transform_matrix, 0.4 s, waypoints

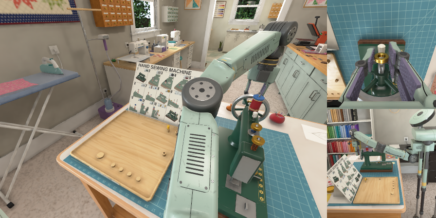R 831 -44 201, -5 0 -100, 1 -100 0, 27. Base. Head 29 34. Camera 234 42 492, 72 39 -57, 48 -88 0
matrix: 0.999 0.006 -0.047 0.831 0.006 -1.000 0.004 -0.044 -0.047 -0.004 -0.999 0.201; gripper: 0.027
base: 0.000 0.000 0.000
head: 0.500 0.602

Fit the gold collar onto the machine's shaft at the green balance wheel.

matrix: 0.999 0.007 -0.048 0.824 0.007 -1.000 0.002 -0.044 -0.048 -0.003 -0.999 0.201; gripper: 0.021
